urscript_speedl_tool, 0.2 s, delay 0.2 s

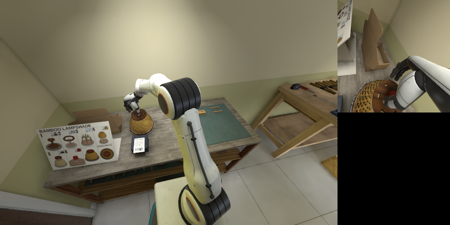R -276 624 635, 0 100 -1, -83 0 56, 67, tips 24 16 178, 33 104 178, 9 105 178, -14 57 94, -30 56 85. Base. Camera 822, 0 71 71, 100 0 0

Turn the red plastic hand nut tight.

speedl(in_tool([-0.062, 0.045, 0.003, 0.00, 0.00, 0.00]), a=5)
rq_move(161)
set_thumb([-0.012, 0.015, -0.001])
set_index([0.000, 0.000, 0.000])
set_middle([0.000, 0.000, 0.000])
set_ring([0.000, 0.000, 0.000])
set_little([0.000, 0.000, 0.000])
set_base([0.000, 0.000, 0.00])
